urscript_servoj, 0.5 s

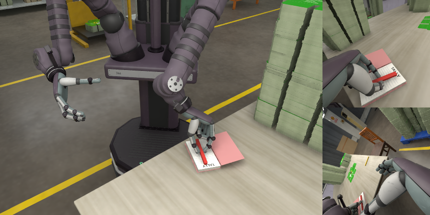R joints 2 26 -15 130 -73 -50 121, 596 -126 192, 13 98 -14, 89 -17 -43, 114, tips 15 -24 137, 21 109 141, 4 109 141, -13 110 136, -28 111 118. L joints 0 47 7 94 100 -69 -10, 618 248 27, 40 11 -91, 26 -97 0, 1, tips 16 -29 140, 15 -52 141, 7 -38 66, -9 -36 58, -23 -35 53. Torso joints 466. Camera 1272 195 640, -82 -11 -57, -13 99 0
servoj([0.0364, 0.4585, -0.2643, 2.2694, -1.2687, -0.8694, 2.1093]) # right
rq_move(0) # right
set_thumb([0.015, -0.024, 0.137]) # right
set_index([0.021, 0.109, 0.141]) # right
set_middle([0.004, 0.109, 0.141]) # right
set_ring([-0.013, 0.110, 0.136]) # right
set_little([-0.028, 0.111, 0.118]) # right
servoj([0.0070, 0.8233, 0.1208, 1.6467, 1.7373, -1.2064, -0.1781]) # left
rq_move(252) # left
set_thumb([0.016, -0.029, 0.140]) # left
set_index([0.015, -0.052, 0.141]) # left
set_middle([0.007, -0.038, 0.066]) # left
set_ring([-0.009, -0.036, 0.058]) # left
set_little([-0.023, -0.035, 0.053]) # left
set_torso([0.466])

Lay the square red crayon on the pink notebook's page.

rq_move(220) # left
set_thumb([0.015, -0.019, 0.140]) # left
set_index([0.015, -0.065, 0.141]) # left
set_middle([0.007, -0.036, 0.074]) # left
set_ring([-0.009, -0.032, 0.067]) # left
set_little([-0.023, -0.033, 0.059]) # left
